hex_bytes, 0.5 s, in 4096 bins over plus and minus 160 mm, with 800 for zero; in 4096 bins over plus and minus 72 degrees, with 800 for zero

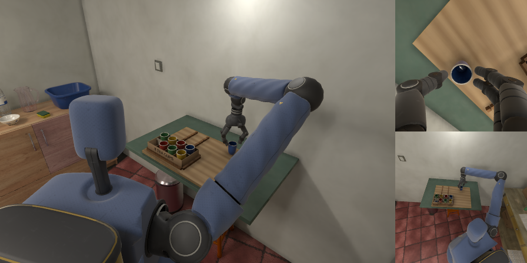R 221 696 1120, 0 100 0, -100 0 -9, 57, tips 0 -41 177, 15 39 178, -15 39 178. Camera 803, 1 49 87, 100 -2 0

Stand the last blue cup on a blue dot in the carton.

8038038608008008009EF800800800800800800800800800
